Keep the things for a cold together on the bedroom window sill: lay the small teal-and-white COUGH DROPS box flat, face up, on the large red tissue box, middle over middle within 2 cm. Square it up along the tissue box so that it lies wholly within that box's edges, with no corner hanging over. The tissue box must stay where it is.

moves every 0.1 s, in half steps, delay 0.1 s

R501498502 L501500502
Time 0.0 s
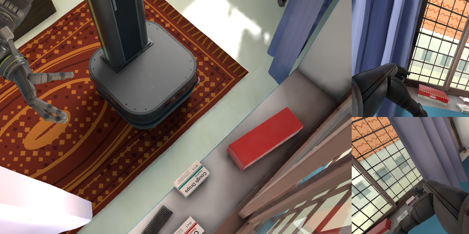C569 R439688334597526497497501400080t513490603i518589604m503590605r489590602l476588586e380722417 L555703412475544414412527539081t513510603i518411604m503411605r489410602l476412586e541733522

R511506495499498502500 L499500502
R527516486495494506500 L496500501500502500500
R552532470492490509500t500503501i500498501m500499500r500499500l500499500 L494500500500504500500
R573548458489486512500t500508502i500496501m500498500r500498500l500499501 L491500498500506500500
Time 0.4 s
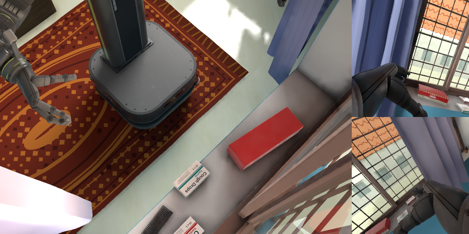C569 R442690333596527498499500400080t513490603i518589604m503590605r489590602l476588586e380722416 L555703412475544414412527540081t513510603i518411604m503411605r489410602l476412586e541733522

R589560447487484512500t500502501i500499500m500499500 L489498499500506500500
R596568443486482515500i500499500m500497500r500498500l500498501 L489498499500508500500
R598572442484482517500m500498500l500499501 L487498500500508500500
R596576445484482517500t500499500i500499501m500497500r500498500l500499501 L487500500500508500500
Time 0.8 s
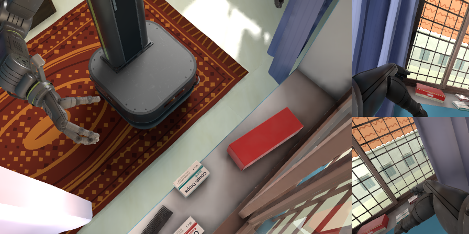C569 R456700324594534506509493401080t513493604i518586605m503587605r490587602l476586587e383722406 L553703412471544415414527543081t513510603i518411604m503411605r489410602l476412586e542732523

R594578445484482517500t500501500 L487500500498508501500
R594580445484482517500m500499500 L487500500498508501500
R593582446482482518500 L485498500500510500500
R591582447482482518500 L485498500500510500500
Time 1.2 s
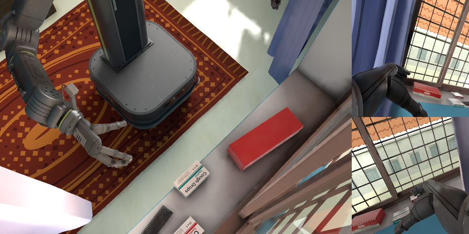C569 R471713314589543513521486403080t513493604i518586605m503585605r490586602l477585587e390722394 L551703411468544416416527547081t513510603i518411604m503411605r489410602l476412586e543731523

R589582449484482517500 L485498500500508500500
R585582450484482517500 L488500501500508500500
R575574457486484515500 L490500501
R561560468489488512500 L492498500500506500500
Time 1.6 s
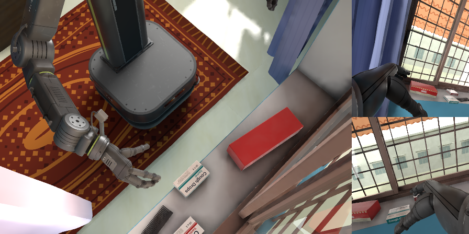C569 R486727306583552518533480408079t513494604i518585605m503585605r490586602l477585588e401723383 L549703411464544418418527551081t513510603i518411604m503411605r489410602l476412586e544730524

R542540479492492509500 L494498500
hold
hold
hold
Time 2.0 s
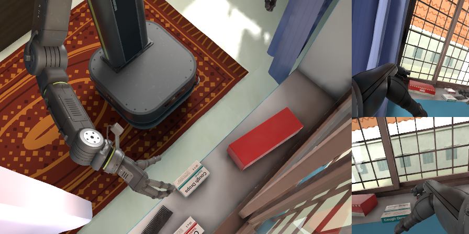C569 R492734302580557520538478410078t513494604i518585605m503585605r490586602l477585588e411723378 L548703411462544419419527552081t513510603i518411604m503411605r489410602l476412586e545730524

Rt500499500
hold
hold
hold
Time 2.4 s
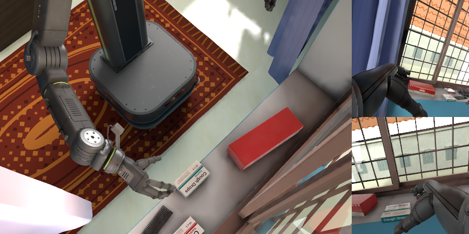C569 R492734302580557520538478410079t513493604i518585605m503585605r490586602l477585588e411723378 L548703411462544419419527553081t513510603i518411604m503411605r489410602l476412586e545730523

L499498504
L497498505
hold
L499498504
R499498502
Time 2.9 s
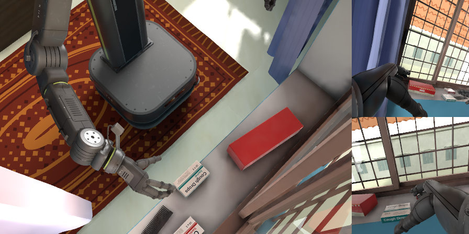C569 R492734302580557520538478410079t513493604i518585605m503585605r490586602l477585588e411723378 L548703411462544419419527553081t513510603i518411604m503411605r489410602l476412586e545730524

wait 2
R520498503498492501500
R544500502499482502500
R570506503499470502500
R584514501497464505500
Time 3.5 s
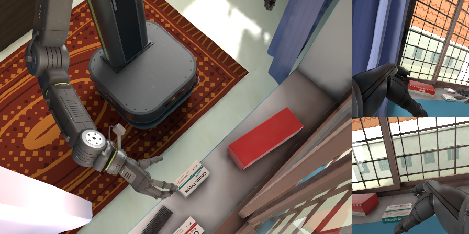C569 R495735302579557522542477412079t513493604i518585605m503585605r490586602l477585588e413723376 L548703411462544419419527552081t513510603i518411604m503411605r489410602l476412586e545730524

R582526503497462505500
R574538503495464506500
R551544504497474503500
R533544505496484501500t500503500i500498500m500497500r500497500l500498501
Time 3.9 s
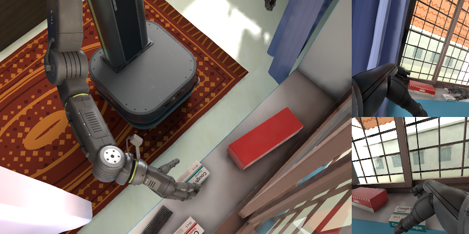C569 R508739302571560538560478423079t513493604i518585605m503585605r490586602l477585588e428719369 L548703411462544419419527552081t513510603i518411604m503411605r489410602l476412586e545730524

R516538504t500502501i499500500m500499500
R507528504t500507501i500498500m500498500
Rt499500500i500499500
Rt500504501i500497501m500498500
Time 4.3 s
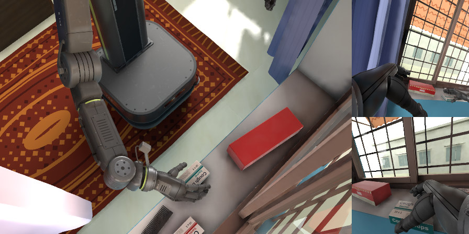C569 R512746302568560542565477428075t513496605i517585606m503584605r490583602l477582589e436717367 L548703411462544419419527552081t513510603i518411604m503411605r489410602l476412586e545730524

Rt500498499i500499500m500499500
Rt500501500r500495500l500497501
Rt500505500i500497500m500498500
Rt500511501i500497500m500497500
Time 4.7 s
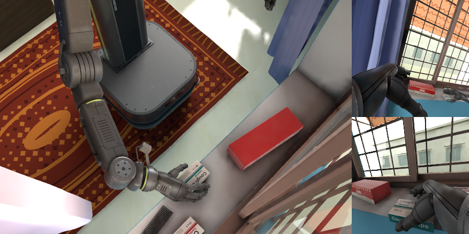C569 R512747303568561542565477428071t513498605i517580607m503582605r490582602l477581589e437717367 L548703411462544419419527552081t513510603i518411604m503411605r489410602l476412586e545730524

hold
Rt500508501i500499499m500498500r500499500
Ri500501499m500498500r500498500l499502500
Rt500503500i500502499
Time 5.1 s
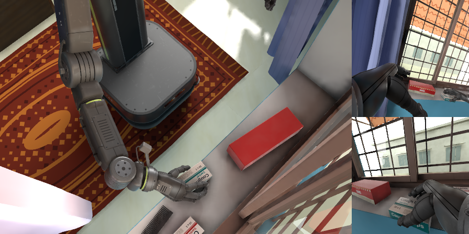C569 R512747303568561542565477427056t513508606i517574608m503579605r490578602l478576591e437717367 L548703411462544419419527552081t513510603i518411604m503411605r489410602l476412586e545730524

Ri500503498
hold
Rt500490498i501512497m500498500r500498500l500495501
Rt500495498i501506498m500492500r500492500l500492501
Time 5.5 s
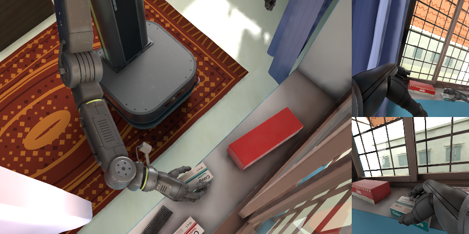C569 R512747302568561542565477427053t513510606i517574607m503578605r490576602l477578591e437717367 L548703411462544419419527552081t513510603i518411604m503411605r489410602l476412586e545730524

Rt500502499i501497499m500488500r500489500l500493501
Rt500509500i500490500r500495500l500495500
Rt500504500i500489500m500495500r500496500l500497500
Rt500499500i500501500m500499500r500499500l500499500
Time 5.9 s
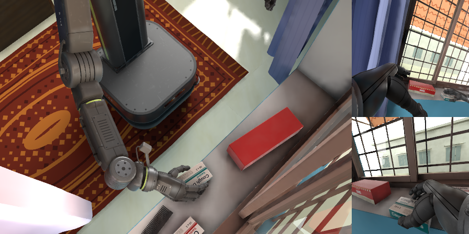C569 R512747302568561542565477427050t513508605i518575605m503568605r490567602l477570592e437717367 L548703411462544419419527552081t513510603i518411604m503411605r489410602l476412586e545730524

Rt500504500i500501500m500498500r500499500
Rt500509499i499500500m500497499
Rt500512499i500496500m500496499
Rt500510499
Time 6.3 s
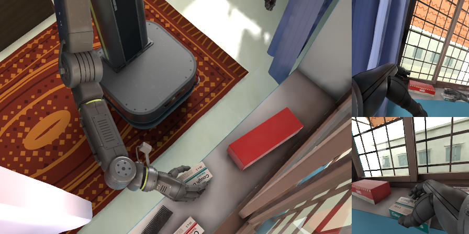C569 R512747302568561542565477427048t513510605i518573606m503569606r490567602l477569592e437717367 L548703411462544419419527552081t513510603i518411604m503411605r489410602l476412586e545730524

Rt500511499i500495500m500491499r500497500l500497500
Rm500490499r500498500l500496500
Ri500496500m501489499
Rt499511498r500498500l500498500
